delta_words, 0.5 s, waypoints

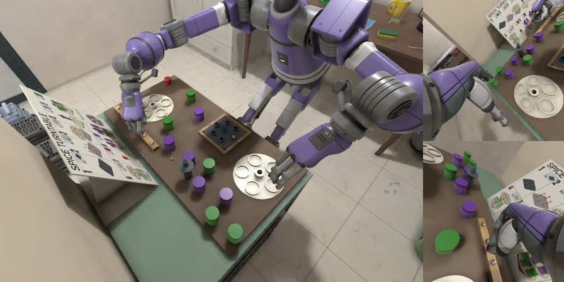R -261 575 516, 0 100 1, 4 1 -100, 9, tips 18 30 106, 18 65 108, 7 44 74, -10 40 66. L 187 450 268, -1 100 0, 93 1 36, 96, tips 15 12 123, 21 -106 124, 4 -106 125, -13 -107 122. Base. Camera 652, -2 79 62, 100 3 0

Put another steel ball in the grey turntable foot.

R left 11 down 22 away 1 tipaway 0 close 1t500501500i500500500m500500500r500500500 L right 0 B500500500
